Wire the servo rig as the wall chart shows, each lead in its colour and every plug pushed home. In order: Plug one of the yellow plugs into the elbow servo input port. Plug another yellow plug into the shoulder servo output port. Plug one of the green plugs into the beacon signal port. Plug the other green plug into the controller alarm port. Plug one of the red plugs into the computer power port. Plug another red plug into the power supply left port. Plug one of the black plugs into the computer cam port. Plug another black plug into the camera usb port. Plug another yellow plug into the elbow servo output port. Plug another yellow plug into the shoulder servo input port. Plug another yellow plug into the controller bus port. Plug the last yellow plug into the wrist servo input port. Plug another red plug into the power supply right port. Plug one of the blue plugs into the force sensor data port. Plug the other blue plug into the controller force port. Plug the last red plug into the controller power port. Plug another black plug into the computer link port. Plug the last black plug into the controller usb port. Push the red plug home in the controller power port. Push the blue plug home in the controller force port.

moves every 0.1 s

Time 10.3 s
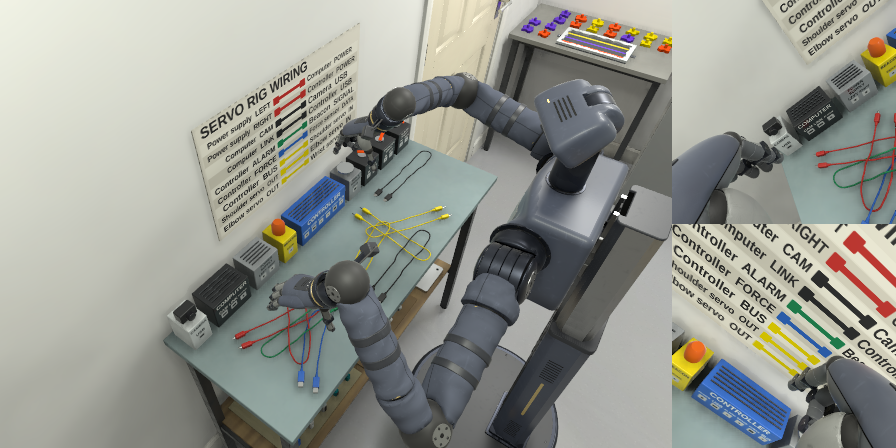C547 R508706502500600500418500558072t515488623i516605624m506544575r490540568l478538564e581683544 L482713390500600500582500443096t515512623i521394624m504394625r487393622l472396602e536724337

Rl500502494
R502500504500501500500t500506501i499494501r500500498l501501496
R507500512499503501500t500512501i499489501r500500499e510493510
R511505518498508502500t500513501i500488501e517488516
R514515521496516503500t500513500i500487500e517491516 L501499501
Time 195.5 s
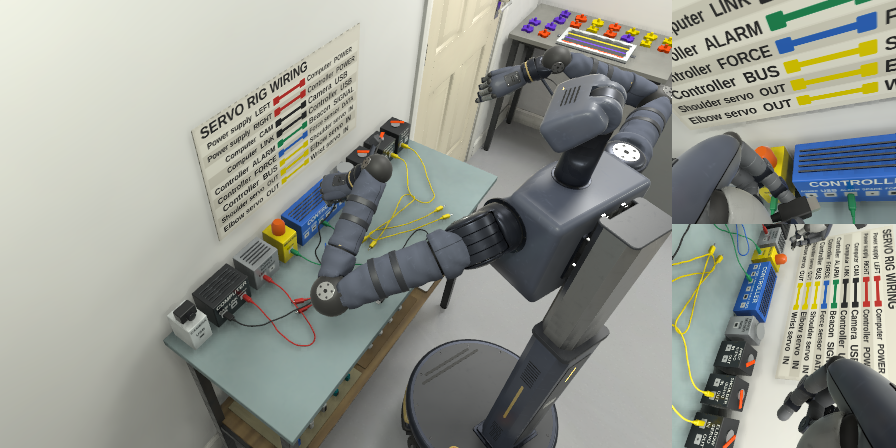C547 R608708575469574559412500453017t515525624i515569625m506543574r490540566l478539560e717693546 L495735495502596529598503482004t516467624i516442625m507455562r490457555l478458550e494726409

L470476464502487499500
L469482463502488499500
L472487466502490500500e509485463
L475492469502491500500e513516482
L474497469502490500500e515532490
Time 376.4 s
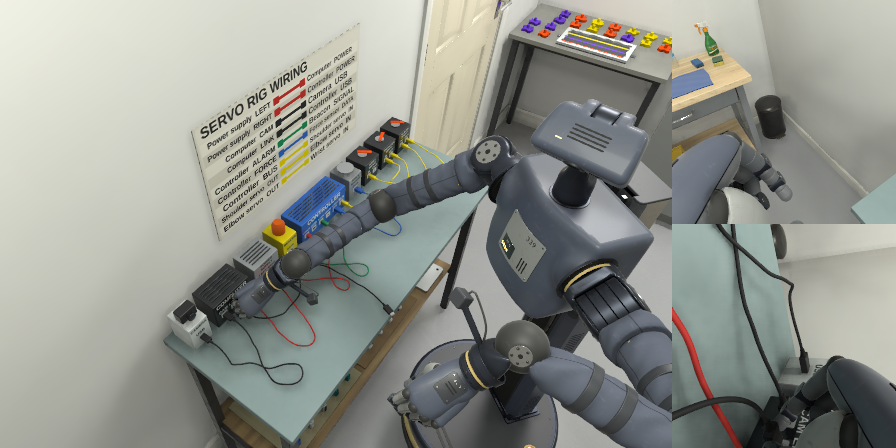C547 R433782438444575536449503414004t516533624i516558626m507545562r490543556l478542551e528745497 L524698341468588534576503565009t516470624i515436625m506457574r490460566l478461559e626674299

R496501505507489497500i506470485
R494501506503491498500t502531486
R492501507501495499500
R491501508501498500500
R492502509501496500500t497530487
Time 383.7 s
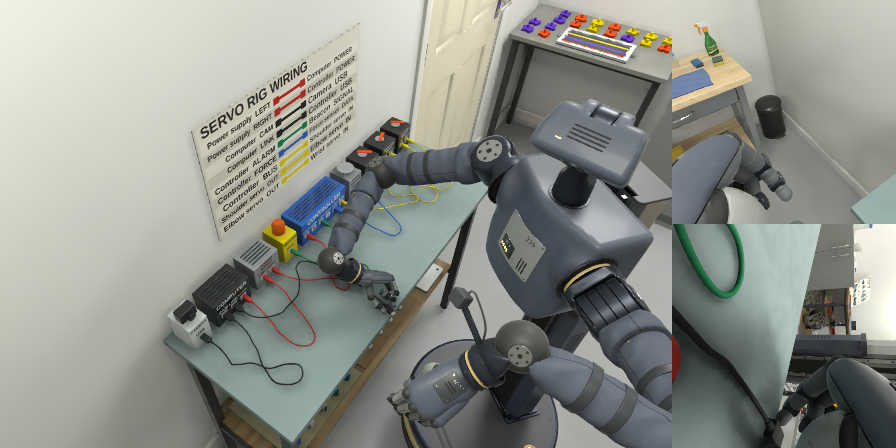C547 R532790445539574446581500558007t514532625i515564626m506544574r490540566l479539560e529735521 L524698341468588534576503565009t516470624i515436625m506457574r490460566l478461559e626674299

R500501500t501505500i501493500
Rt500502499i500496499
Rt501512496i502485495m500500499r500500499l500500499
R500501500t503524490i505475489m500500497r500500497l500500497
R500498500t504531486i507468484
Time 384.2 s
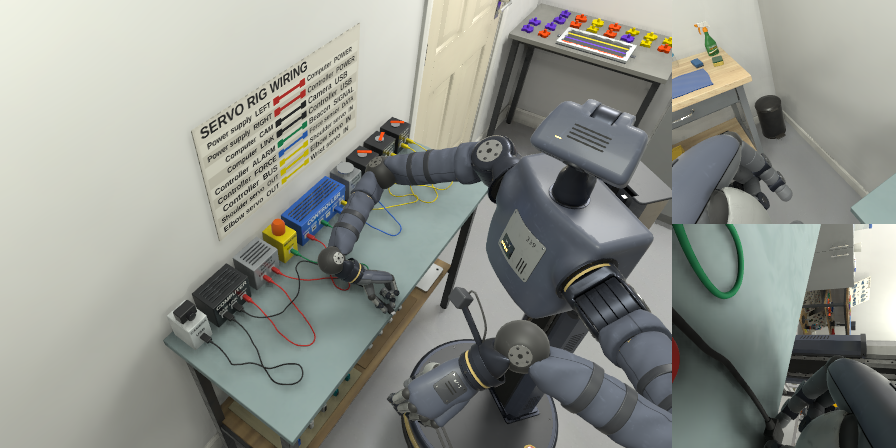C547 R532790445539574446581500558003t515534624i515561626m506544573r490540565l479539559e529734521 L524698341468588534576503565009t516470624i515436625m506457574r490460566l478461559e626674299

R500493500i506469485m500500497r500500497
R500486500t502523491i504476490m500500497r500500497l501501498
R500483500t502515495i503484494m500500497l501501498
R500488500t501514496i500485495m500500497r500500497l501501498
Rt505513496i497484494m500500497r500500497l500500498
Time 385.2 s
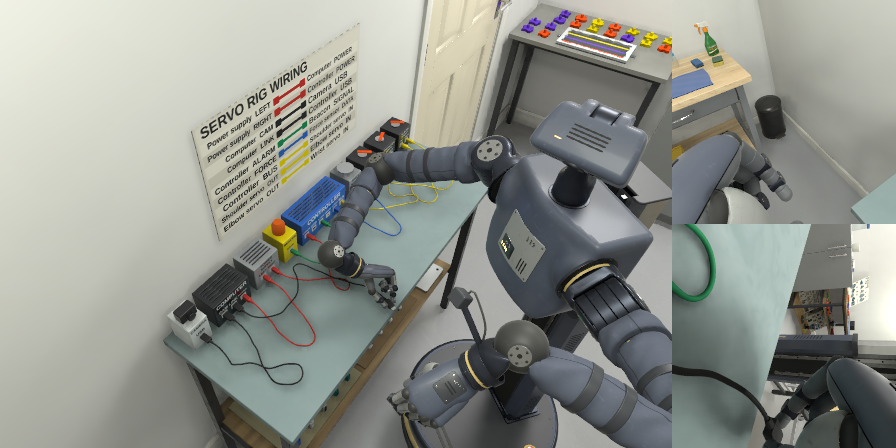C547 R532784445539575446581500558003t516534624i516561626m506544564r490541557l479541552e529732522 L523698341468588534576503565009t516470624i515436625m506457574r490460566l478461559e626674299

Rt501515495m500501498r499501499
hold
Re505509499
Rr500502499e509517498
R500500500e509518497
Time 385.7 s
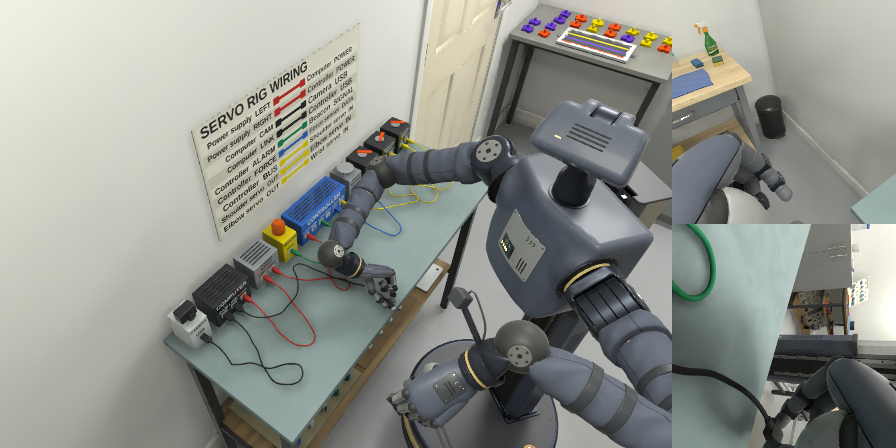C547 R532784445539574446581500558004t516534624i516561626m506545562r490542556l478541551e530736522 L523698341468588534576503565009t516470624i515436625m506457574r490460566l478461559e626674299

Re509517496
R499494502500502500500
R497486506500505500500e505499509
R495478510500512500500
R494472513500520500500
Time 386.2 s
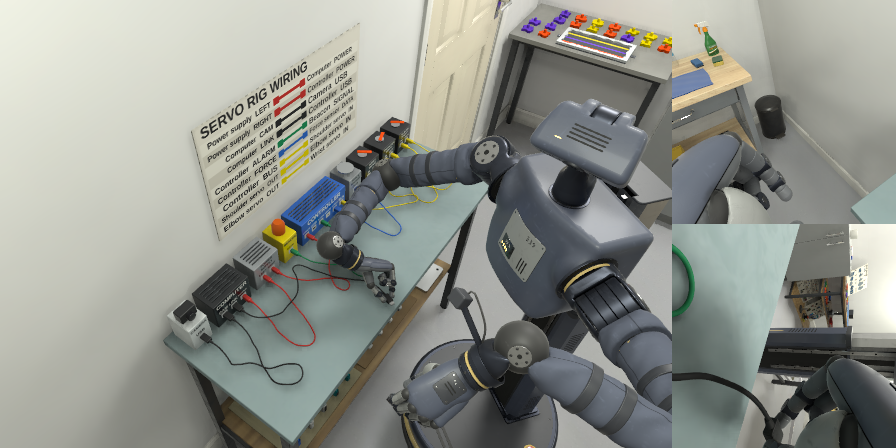C547 R531778447533575442587500550004t516534624i516561626m506545562r490543556l478541551e534739525 L523698341468588534576503565009t516470624i515436625m506457574r490460566l478461559e626674299

R494467515499526500500t501516494i503483494
R494464517499529500500t501519493i503480492
R493463517499530499500t502522492i504477491
R492462516499531499500t502525490i504474489
R492463517499531499500t503528488i504472487
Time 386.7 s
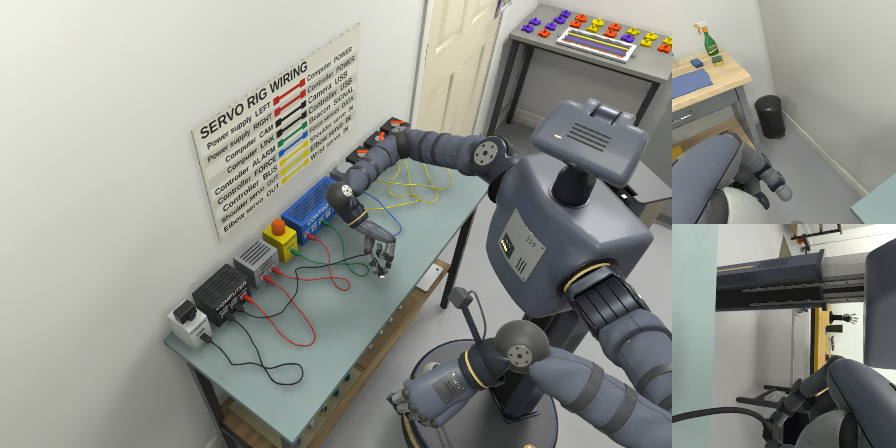C547 R525758455498574433600500497002t514535624i522560626m506545562r490543555l478541551e546725548 L523698341468588534576503565009t516470624i515436625m506457574r490460566l478461559e626674299

R491465518499530500500t506530486i500469484
R489467520499530500500t509529487
R488470523499531500500t511530486i505470485
R485475526499531500500
R483480528500531500500
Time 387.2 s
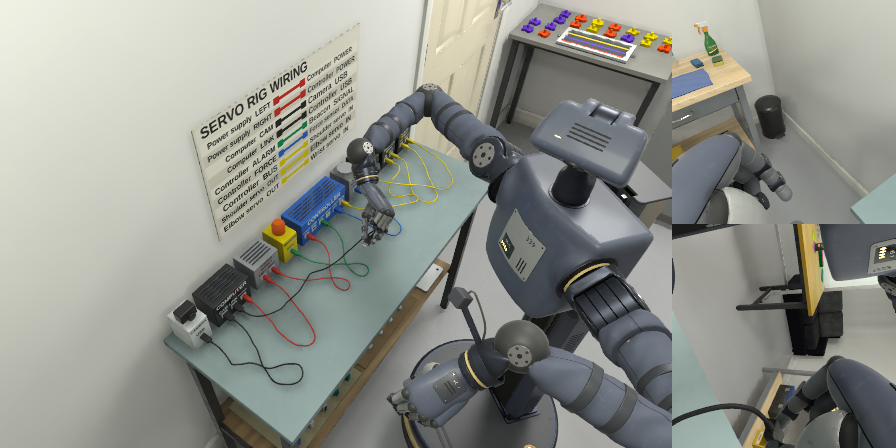C547 R517741468461574445581500442003t516535624i516560626m506545562r490543555l478541551e566699565 L523698341468588534576503565009t516470624i515436625m506457574r490460566l478461559e626674299

R481488529500531500500t505530486
R479497531499530501500t501526489i505474488e534457504
R479506531499530501500t499523491i504477490e528469501
R479513530500531501500t498515495i503485495l500501499
R482519525500530500500i500483494
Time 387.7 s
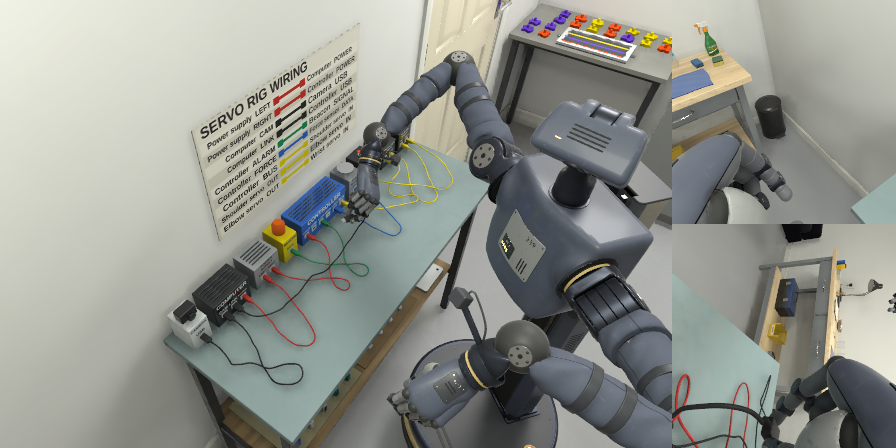C547 R505741486436573476535500406003t515535624i522560626m506545562r490543555l478542551e582678567 L524698341468588534576503565009t516470624i515436625m506457574r490460566l478461559e626674299

R485524520500528500500t503518493i497480491
R488525516500525501500t506523491i502476490
R491524512500522501500t505526489i505474488l500500501
R492523508500520501500t504530487i505472487
R492524507500520500500t503531486i506471486e464487483
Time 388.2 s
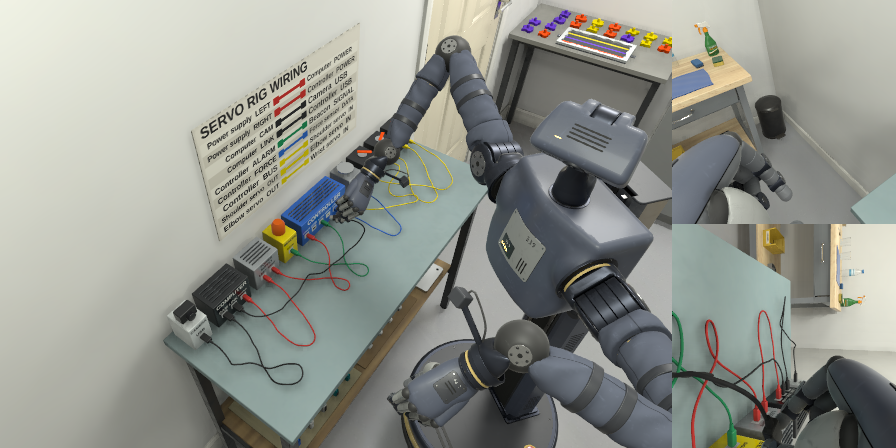C547 R498754496432573508488500401003t517534624i516560626m506545562r490543555l478542551e572664559 L524698341468588534576503565009t516470624i515436625m506457574r490460566l478461559e626674299

R491528508500522500500e463503487
R491531510500525501500i505470486e461516490
R491532510500525501500e466529495
R491531510500524501500e473538499
R491530510500519500500e480537500
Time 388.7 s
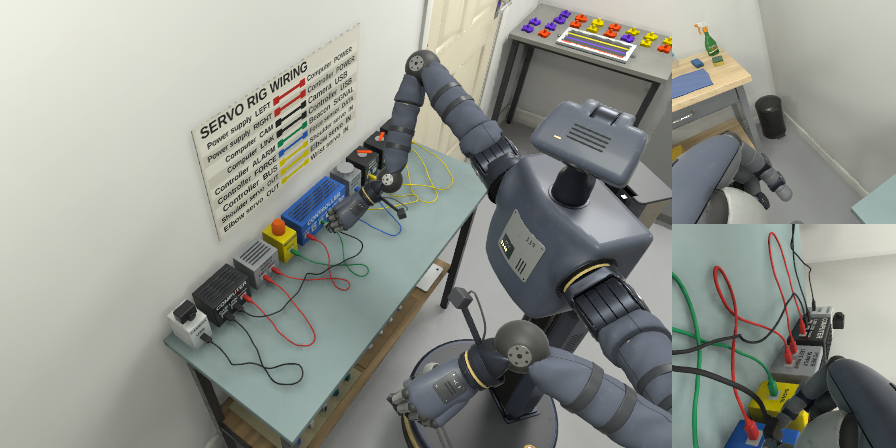C547 R493771502442573537446499416003t517535624i516560626m506545562r490543555l478542551e553674555 L523698341468588534576503565009t516470624i515436625m506457574r490460566l478461559e626674299

R490530510500512500500e485533499
R489524509e490522498
R489516509500501501500
R492508506t502529487i506471486
Rt501522492i504478491l501500500
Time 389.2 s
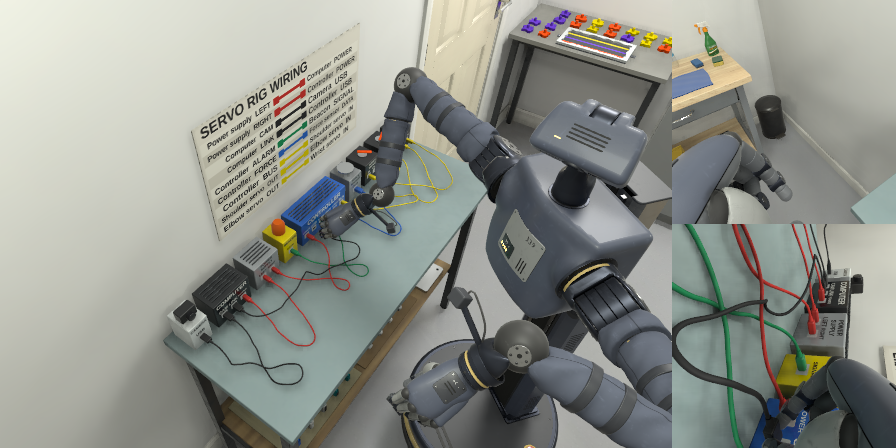C547 R488782507446572543437499422003t517535624i515560626m506545562r490543555l478542551e548685554 L523698341468588534576503565009t516470624i515436625m506457574r490460566l478461559e626674299

Rt499514495i502485495
hold
hold
hold
hold
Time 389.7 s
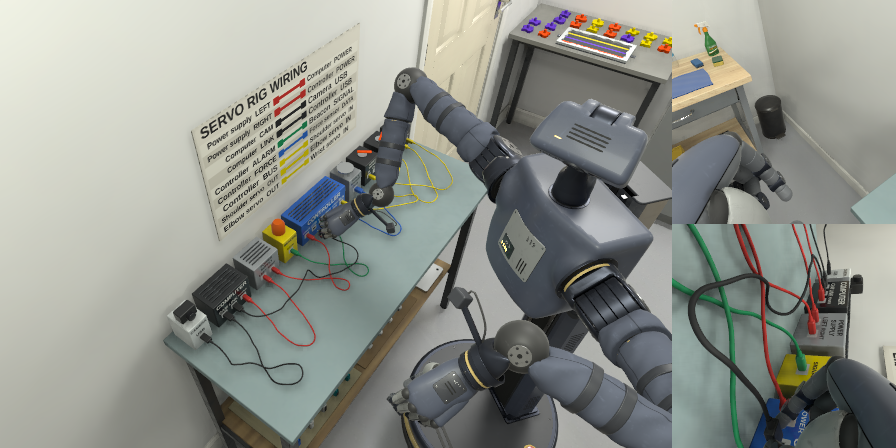C547 R488782507446572543437499422004t515534624i515561626m506545562r490543555l478542551e548685554 L523698341468588534576503565009t516470624i515436625m506457574r490460566l478461559e626674299

hold
hold
hold
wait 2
R499501500500496502500
R498502501500493504500
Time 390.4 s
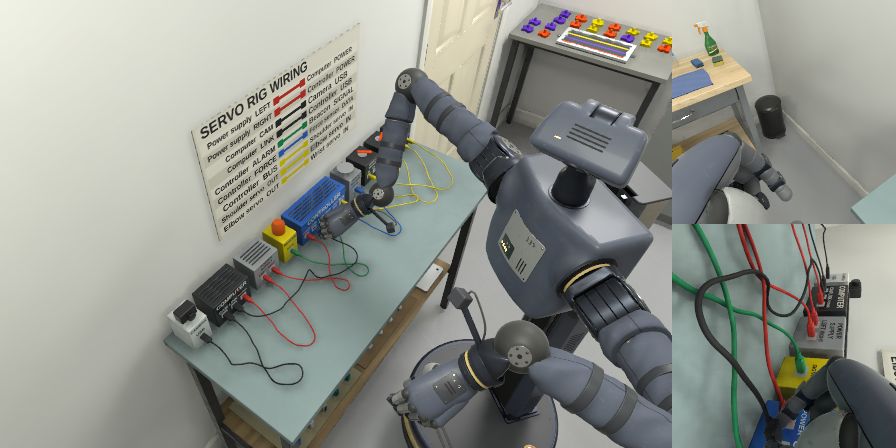C547 R487782507443571541440498420004t515534624i515561626m506545562r490543555l478542551e549685555 L523698341468588534576503565009t516470624i515436625m506457574r490460566l478461559e626674299

R497502503499495503500
R496501503
hold
hold
hold
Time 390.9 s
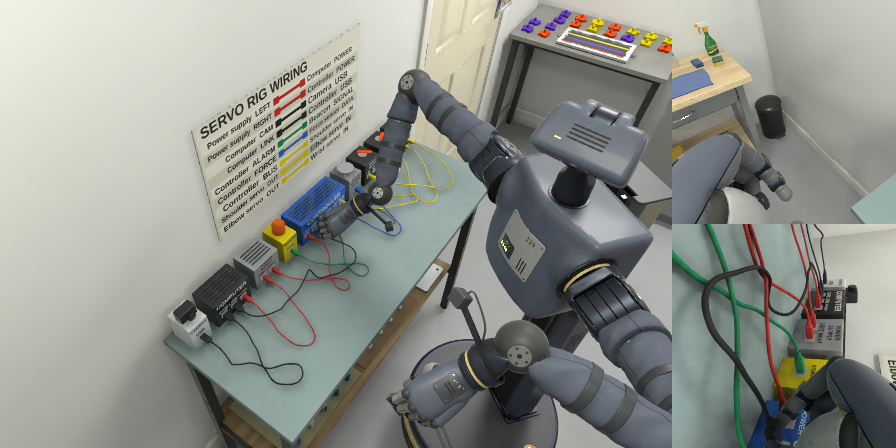C547 R486782508441571538443496418004t515534624i515561626m506545562r490543555l478542551e551687557 L523698341468588534576503565009t516470624i515436625m506457574r490460566l478461559e626674299

hold
hold
hold
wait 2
R501499500501498500500
R502499501501496500500
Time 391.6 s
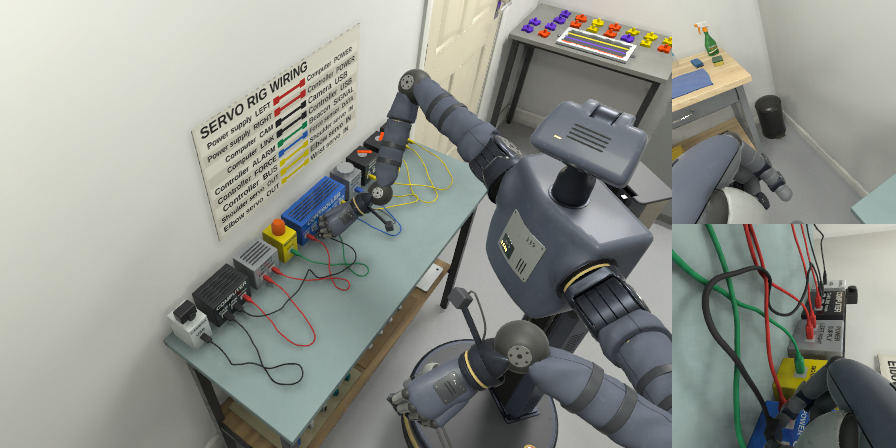C547 R486782508440570538444497417004t515534624i515561626m506545562r490543555l478542551e552687557 L523698341468588534576503565009t516470624i515436625m506457574r490460566l478461559e626674299

R500500502
R498500503
R497500503
R497500502
R497500502
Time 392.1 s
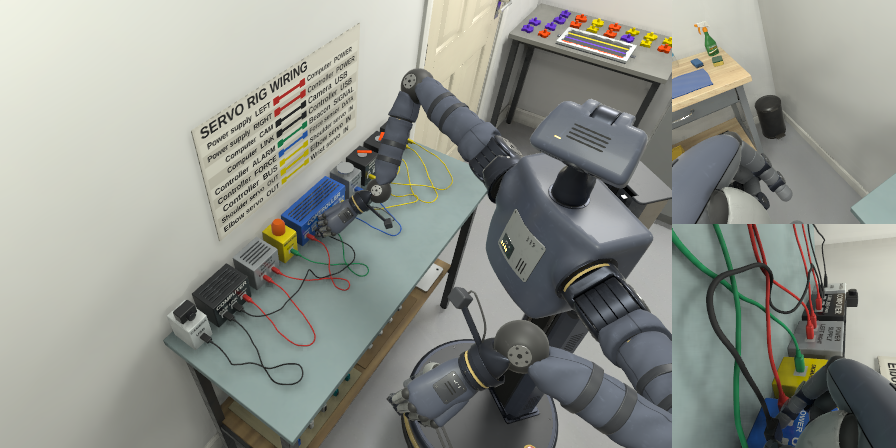C547 R485782509439570537445497416004t515534624i515561626m506545562r490543555l478542551e553687558 L523698341468588534576503565009t516470624i515436625m506457574r490460566l478461559e626674299

R497500502
hold
Rt501516495i503483494
Rt501519494i504480492
Rt501522492i504477490
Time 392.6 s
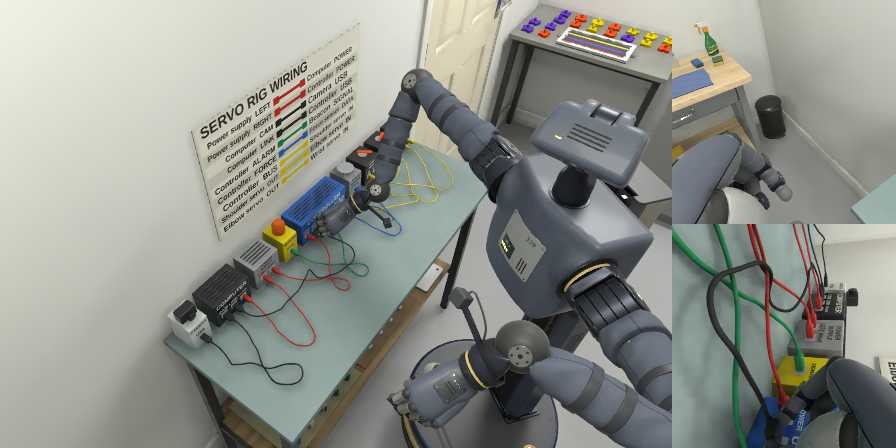C547 R485782509439570537446497416004t515534624i516560626m506545562r490543555l478542551e553687558 L524698341468588534576503565009t516470624i515436625m506457574r490460566l478461559e626674299

Rt502525490i504474489
Rt502528488i504473487
Rt503530487i506471486
R499500500502499499500t503531486i505470485
R497500501508495496500
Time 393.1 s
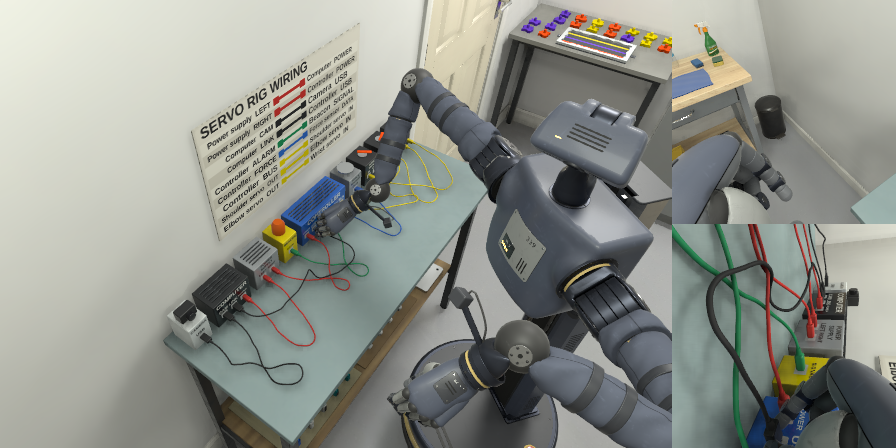C547 R485782509440570537446498416003t515534624i516560625m506545562r490543555l478542551e553687558 L524698341468588534576503565009t516470624i515436625m506457574r490460566l478461559e626674299

R495501502510492495500
R494500504507492497500
R493500506503493499500
R492500507
R491500507500497500500t500530487
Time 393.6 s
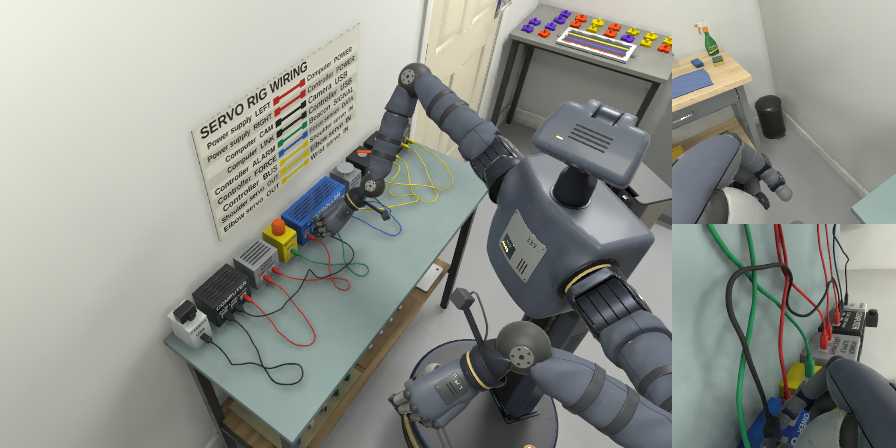C547 R484782510439570537457509410003t518535624i516560625m506545562r490543555l478542551e550682555 L524697341467588534576503565009t516470624i515436625m506457574r490460566l478461559e626674299

R490501508501494500500
R492501506501495500500
R493501505500502501500t497529487
R493502504500506501500e491497494
R496502502500506502500e492498495
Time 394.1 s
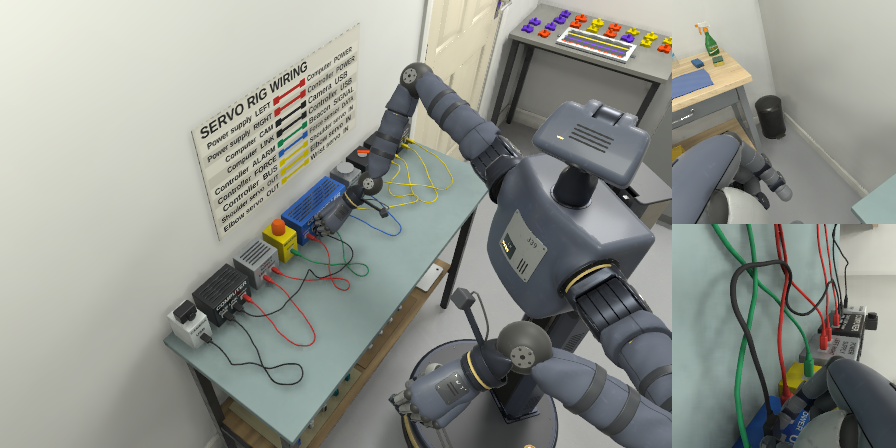C547 R483782511438570536459510409002t520535624i515560626m506545562r490543555l478542551e550681555 L524697341467588534576503565009t516470624i515436625m506457574r490460566l478461559e626674299

R498501500499506502500
R500501499497505502500
R502501498497504502500
hold
R501500499500501500500
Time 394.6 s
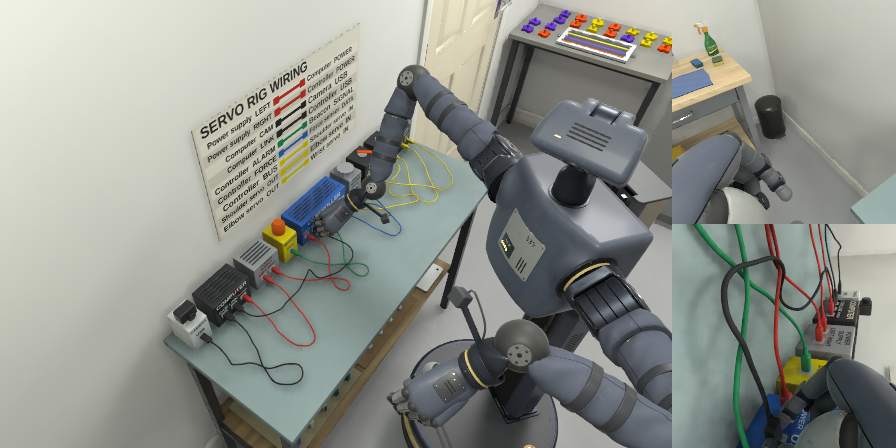C547 R483782510439570538451505413003t517535624i515560626m506545562r490543555l478542551e550683555 L523698342468588534576503565009t516470624i515436625m506457574r490460566l478461559e626674299

hold
hold
R500500500t499518493i504480492
Rt500503499i501496499
Rt500499500i500501500
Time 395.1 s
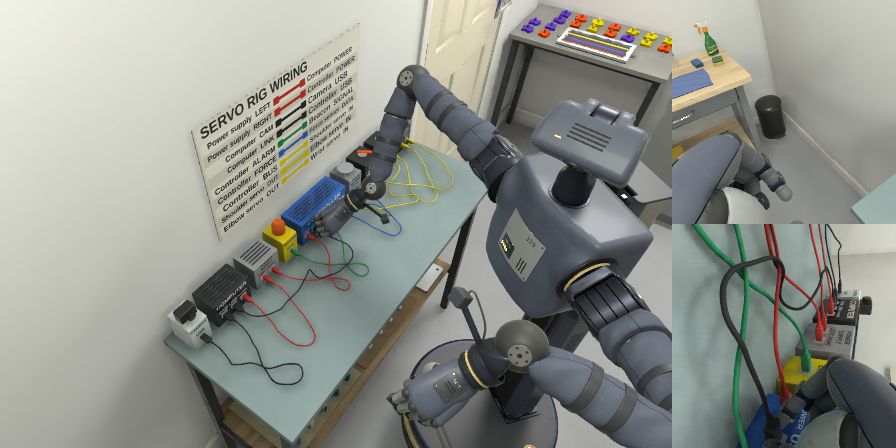C547 R483782510439570539451505413004t517534624i517561626m506545562r490543555l478542551e550683555 L523698341468588534576503565009t516470624i515436625m506457574r490460566l478461559e626674299

Rt500498500i499502500
R505495497t500497500i499503500
R510489492t499495500i499505500m500500502r500499501l500499501
R508487487498502500500i499504499r500499502l501498504
R503489485497505499500t499497500i500502499m500499507r500498506l500499503
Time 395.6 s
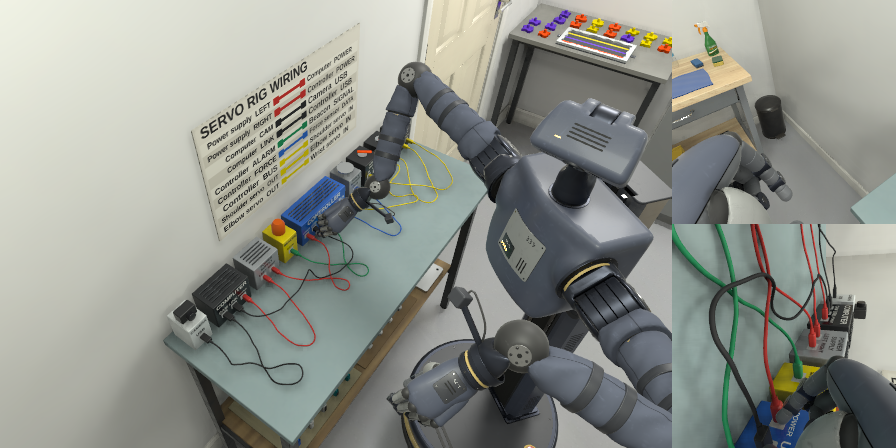C547 R486778507440570538450504414012t516528624i515566626m507545564r490543557l478541552e550681555 L524698341468588534576503565009t516470624i515436625m506457574r490460566l478461559e626674299

R496493485496507498500m500499504r500499504l501498505
R492497485495508498500m500499507r500498507l500499503
R492499487496506499500m500500505r500499505l500500503
R493499489498503500500m500500505r500499504l500500502
R496499493499501500500r500500502
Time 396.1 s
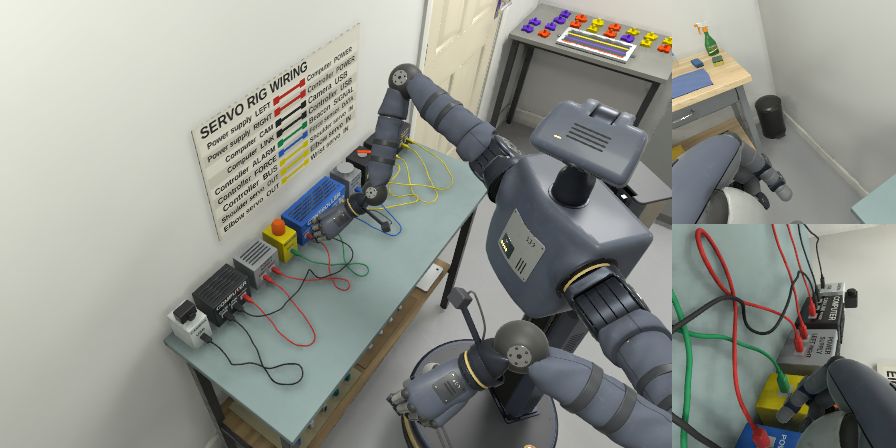C547 R483777500446574540441500420013t516528624i515567625m507543572r490540565l478540557e543679549 L523698341468588534576503565009t516470624i515436625m506457574r490460566l478461559e626674299

Rm500500502l500500501
Rl500500501
hold
R499501501t499502500i500497500l501499501
R495508504t500506499i501495499
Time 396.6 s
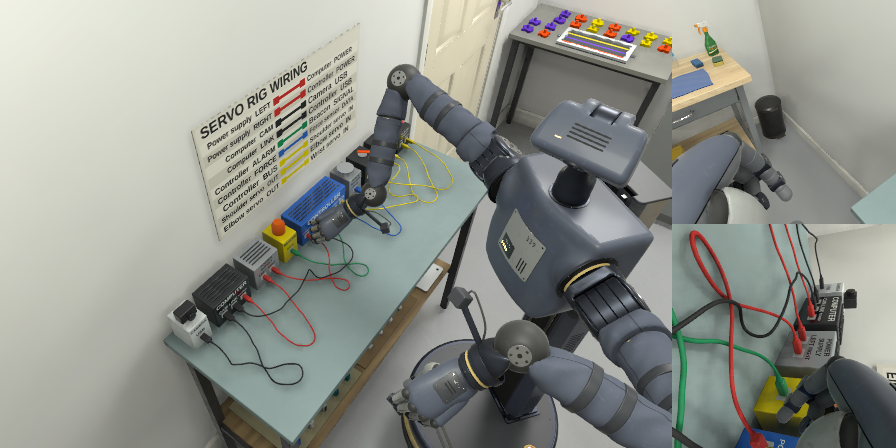C547 R483777499446574540441500420012t515528624i515566625m507543574r490540566l478540559e542679549 L523698341468588534576503565009t516470624i515436625m506457574r490460566l478461559e626674299

R491515507t500502500i500499500
R490515508t501507499i501495499m500500499r500500499
R492511506t501514496i502487496m500500497r500500497l500500498
R497506503t500501500i499500500m499500500r499500500l500500501
Rt499494501i499504502r500500501l500500501
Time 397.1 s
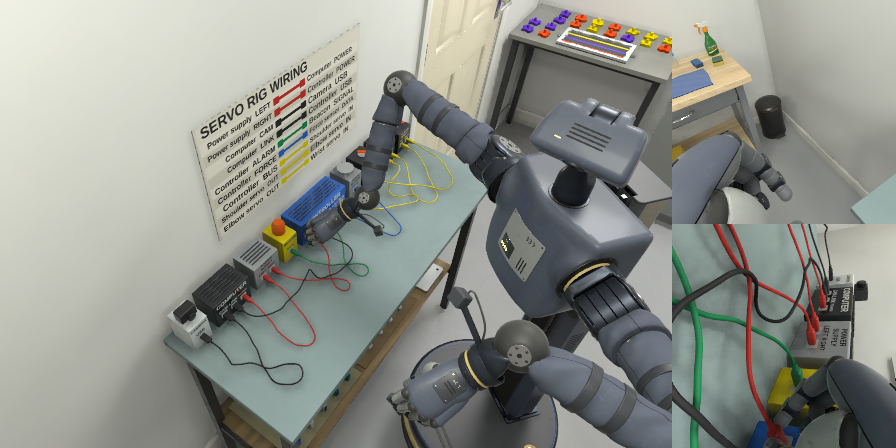C547 R479783502446574540441500420001t516535623i516560624m507543572r490540564l479539558e540683548 L523698341468588534576503565009t516470624i515436625m506457574r490460566l478461559e626674299

Rt499493501i498506502m500500502
Ri499503501
Ri499500500
Ri500499500
Rt500504501i501494500
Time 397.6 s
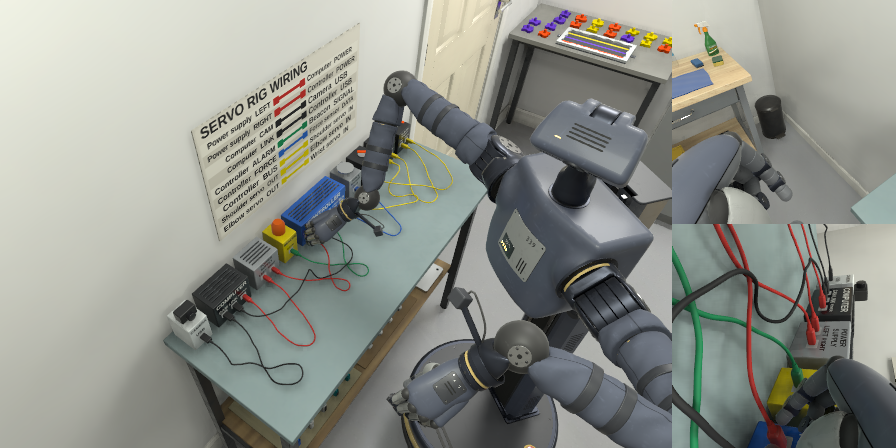C547 R479783502446574540441500420009t515530624i515564626m507543574r490540566l479539560e540683548 L523698341468588534576503565009t516470624i515436625m506457574r490460566l478461559e626674299

Ri501494500
Rt500504500i501493499
Rt500506500i500495500
Rt500506500i500499500
Rt501511496i502489496m500500499r500500499l500500499
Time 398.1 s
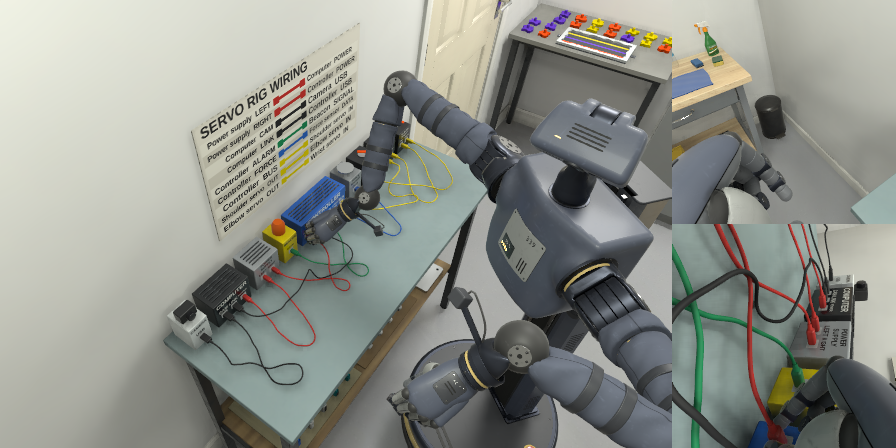C547 R479783502446574540441500420002t515534625i515559626m507543574r490540566l479539560e540683548 L523698341468588534576503565009t516470624i515436625m506457574r490460566l478461559e626674299

Rt502522491i504477490m500500497r500500497l501500497
R499500500t504530485i506468484
Ri504470484m500500497r500500497
Rt504530486i501470484m500500497r500500497l501500497
Rm500500497
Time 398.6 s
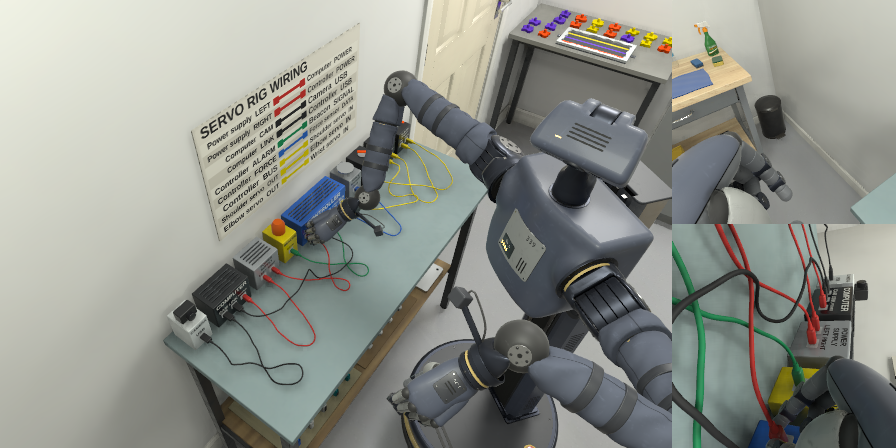C547 R479783502446574540440500420000t513536624i517557625m507544570r490540562l479539556e541684548 L524698341468588534576503565009t516470624i515436625m506457574r490460566l478461559e626674299

Rt506530486m500500497r500500497
Ri506471485m500500497r500500497l500500498
hold
Rt507530486m500500497r500501497l500501498
hold
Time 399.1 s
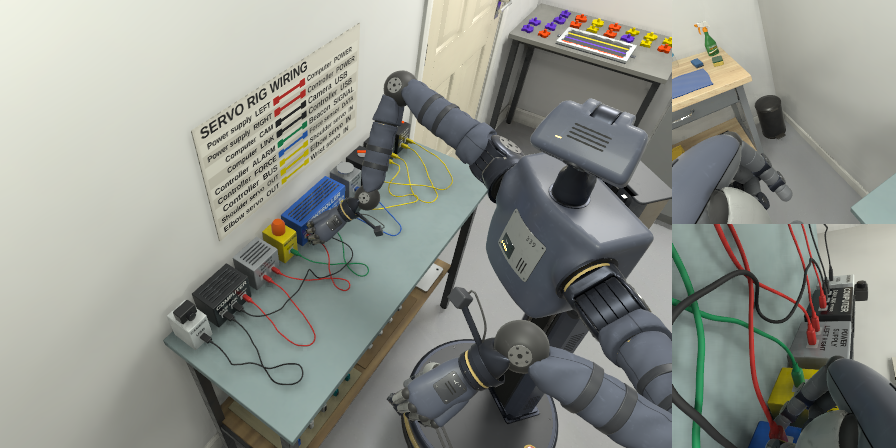C547 R479783502446574540441500420000t514536624i516557625m507544566r491540558l479539553e540683548 L524698341468588534576503565009t516470624i515436625m506457574r490460566l478461559e626674299

hold
Ri506471485m500501498r499501499l500501499
R500500501500499500500
R499500502500495500500e504498503
R498500503500492500500r500502499l500501499
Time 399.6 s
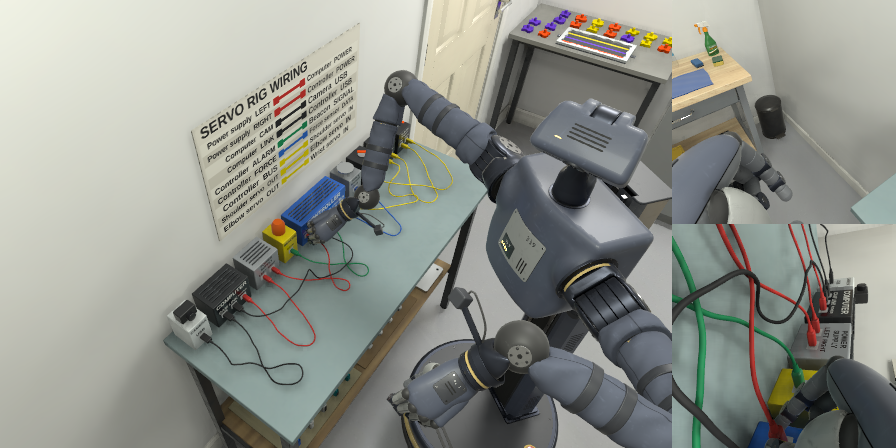C547 R479783502445575538443500418000t515536624i516557625m507545563r490541557l479541552e541683549 L524698341468588534576503565009t516470624i515436625m506457574r490460566l478461559e626674299

R497500504500494500500
R495500505
R494500505
R493500505
R493500506
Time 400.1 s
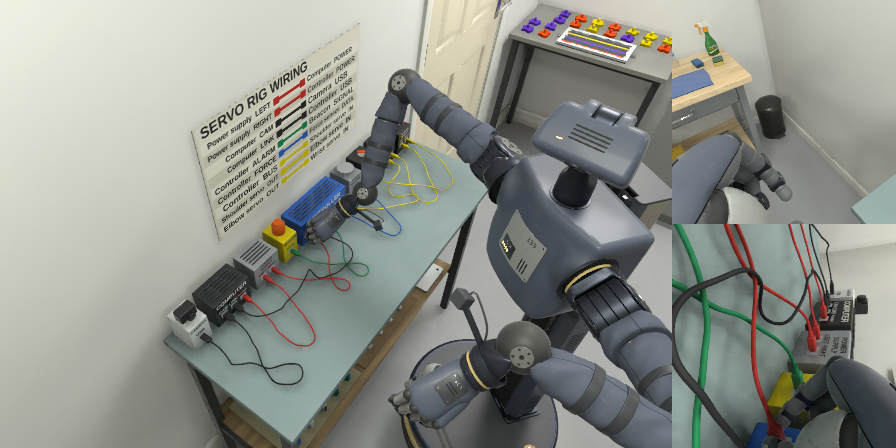C547 R478783502443575534448500414000t518536624i516557625m507545563r490543556l478542551e543683550 L524698341467588534576503565009t516470624i515436625m506457574r490460566l478461559e626674299

R492501507t501530486m500500499
hold
hold
R495501503500504501500
R497501501501507501500
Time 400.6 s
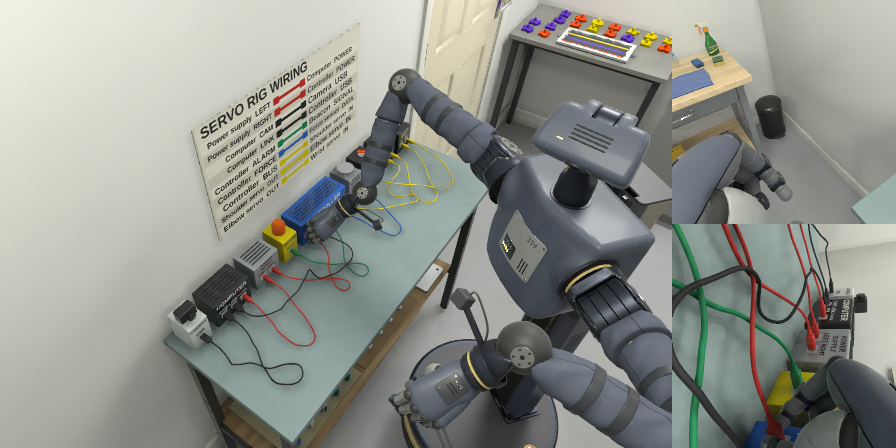C547 R478783503444575535447500415000t519536624i516557625m507545562r490543556l478542551e543683550 L524698341467588534576503565009t516470624i515436625m506457574r490460566l478461559e626674299

R499502499501506501500
R501501498500505501500
hold
R501501500t501530486i506470485
hold
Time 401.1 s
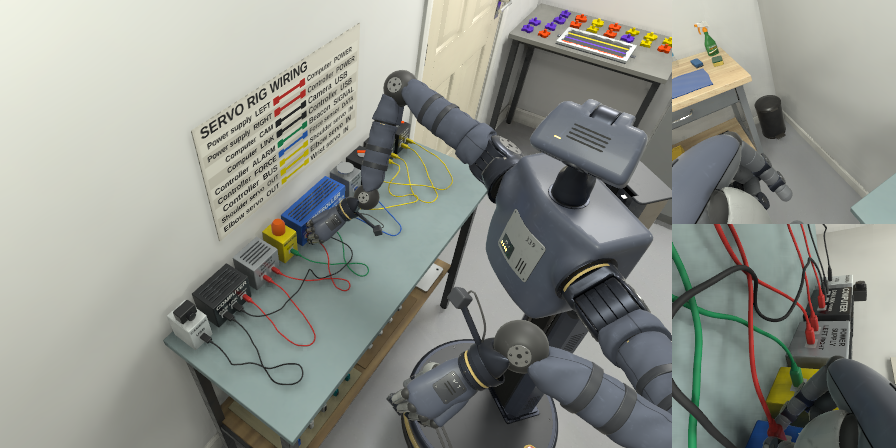C547 R478783502446574539441500419000t517536624i516557625m507545562r490543556l478542551e540683548 L523698341468588534576503565009t516470624i515436625m506457574r490460566l478461559e626674299

R500501499
hold
R500500500t501523491i505476490
R500500501t500508497i501492497
R499500501t500499500i500501500
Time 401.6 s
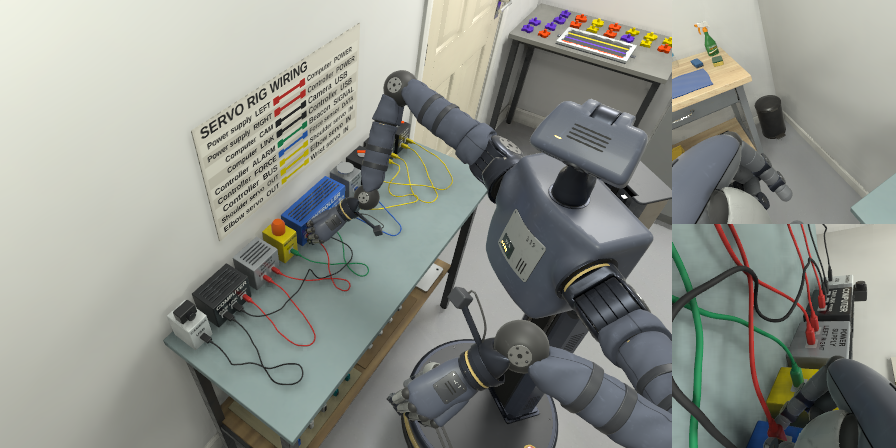C547 R478783502446574539441500419001t516536624i516558626m507545562r490543556l478542551e540683548 L523698341468588534576503565009t516470624i515436625m506457574r490460566l478461559e626674299

Rt500498500i500502500
R500499500t500497500i500503500
R506491496t500497500i500504500
R512481490500501500500t499495500i499505500m500499505r500498504l500498504
R513474489500507500500t499497500i499503500m500499504r500499504l500499503
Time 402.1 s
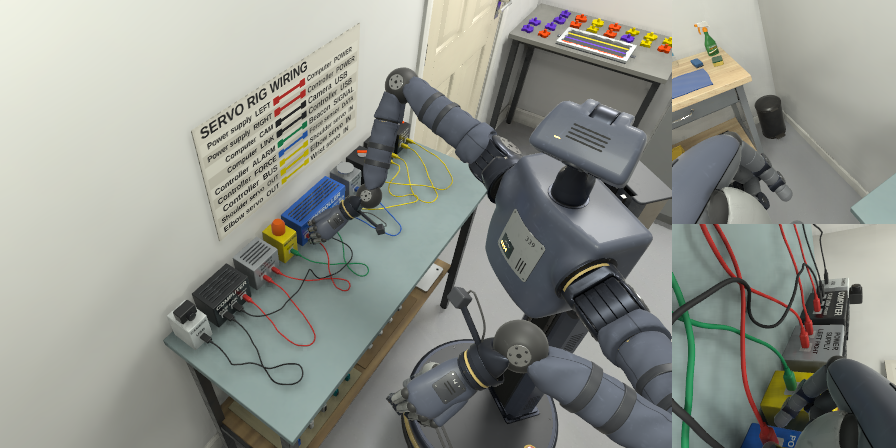C547 R481779500446574539441499420008t516531624i516563626m507544563r490542557l478541551e542680548 L523698341468588534576503565009t516470624i515436625m506457574r490460566l478461559e626674299

R511470489500514500500m500499508r500498507l501498506e492475485
R509464488500521499500m500500504
R509460487501525499500r500500504l500500503
R509461489501525500500m499500502r500500502l500500502
R508465491501523500500r500500502l500500502
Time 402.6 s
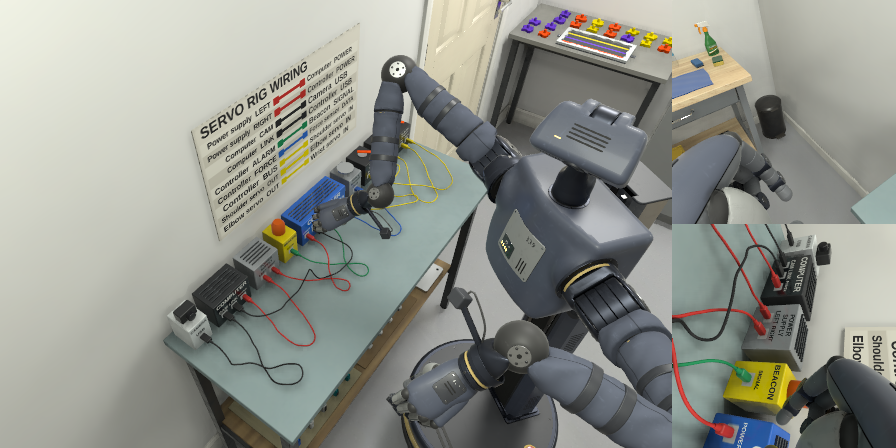C547 R487759495465575556415499447010t515529624i515565626m507543570r490541564l478540558e537666537 L523698341468588534576503565009t516470624i515436625m506457574r490460566l478461559e626674299

R507472492501515500500m500500502
R505480494500507499500m500500502r500500502
R502489497500503500500m500500502
Rm500500502
hold
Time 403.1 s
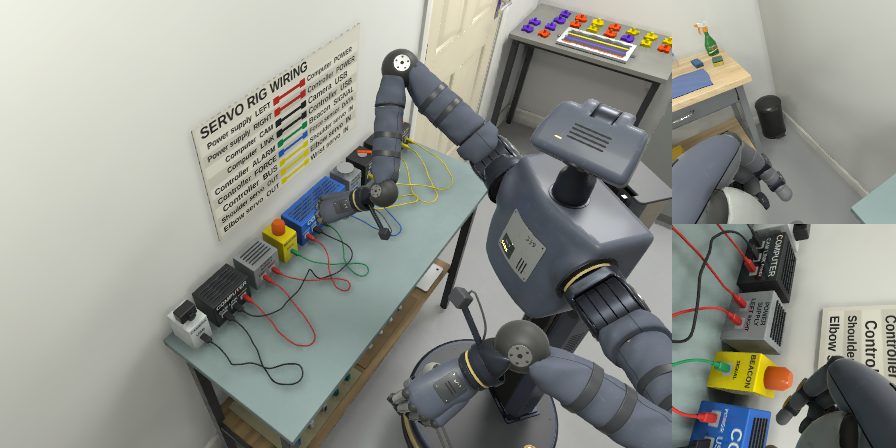C547 R490750492473574561408500460010t515529624i515565626m506543573r490541566l479539559e536660533 L524698341468588534576503565009t516470624i515436625m506457574r490460566l478461559e626674299

hold
hold
hold
R504500510500499500500
R508501521500496500500
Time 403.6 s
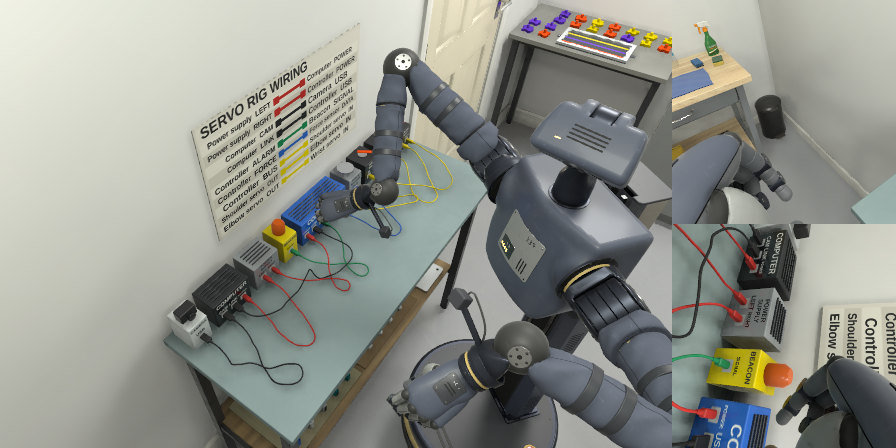C547 R491750495473574561409500459010t515529624i515565626m507543574r490541566l479539559e537660534 L523698341468588534576503565009t516470624i515436625m506457574r490460566l478461559e626674299

R512510530500491500500e530512538
R515520534500486500500
R516527533500484500500
R514531529500484500500e536517531
R513533528500483500500e526503515
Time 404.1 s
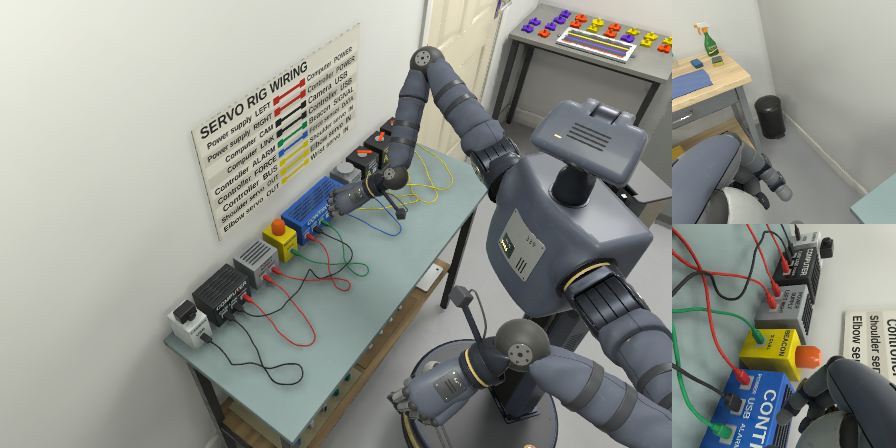C547 R497763512457574551423499436010t515529624i515565626m507543574r490541566l479539559e557670556 L524697342468588534576503565009t516470624i515436625m506457574r490460566l478461559e626674299

R514533530500483500500e523501511
R514529531500485500500e519499509
R514523531500487499500
R512516525501491499500
R509510518
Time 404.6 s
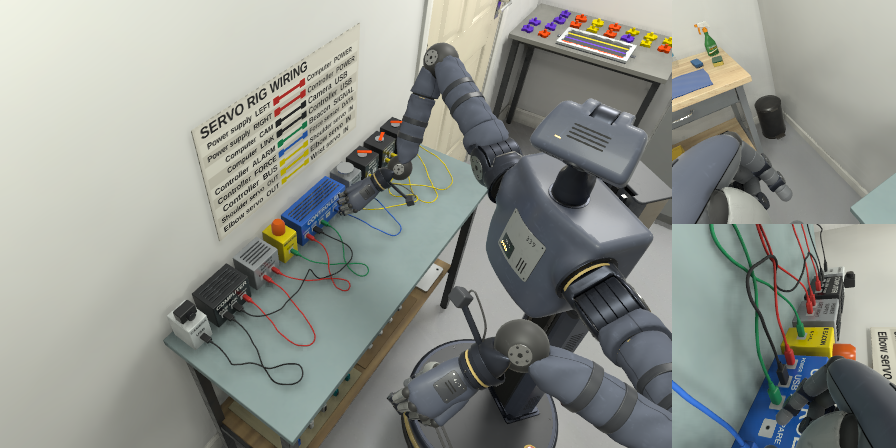C547 R504776526446574540440500420010t515529624i515565626m507543574r490541566l479539559e567670560 L524697342468588534576503565009t516470624i515436625m506457574r490460566l478461559e626674299

R504505509500499500500
hold
hold
hold
R495508504
R490516508
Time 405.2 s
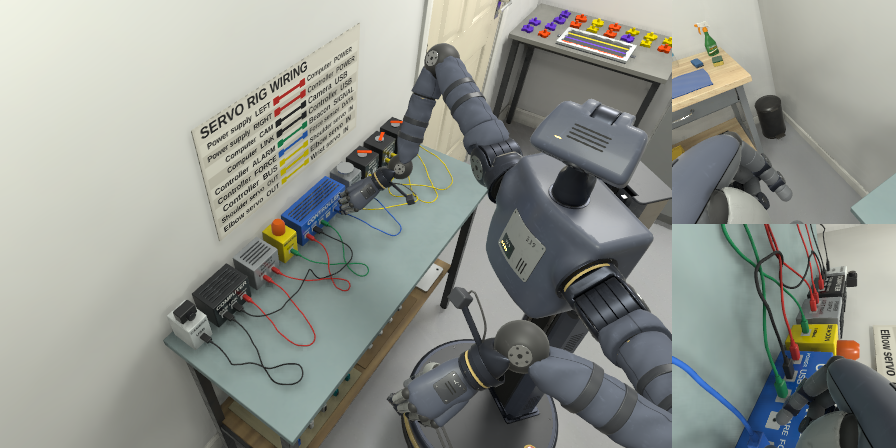C547 R503778529446574540441500420010t515529624i515565626m507543574r490541566l479539559e568672561 L524698341468588534576503565009t516470624i515436625m506457574r490460566l478461559e626674299

R490516508
R493511506
R496506503
hold
hold
